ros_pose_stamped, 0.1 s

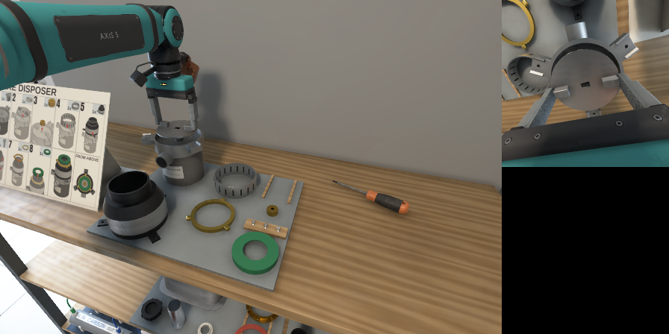R 816 11 182, 0 0 -100, 3 100 0, 100. Base. Camera 257 -358 461, 80 23 -55, 28 -96 0
pose: {position: {x: 0.8165, y: 0.0108, z: 0.1821}, orientation: {x: -0.017, y: -1.000, z: 0.002, w: 0.001}}
gripper: {position: 0.0996}
base: {forward: 0.0000, left: 0.0000, turn_left: 0.000}

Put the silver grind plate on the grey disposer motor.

pose: {position: {x: 0.8162, y: 0.0114, z: 0.1715}, orientation: {x: -0.022, y: -1.000, z: 0.002, w: 0.002}}
gripper: {position: 0.0896}
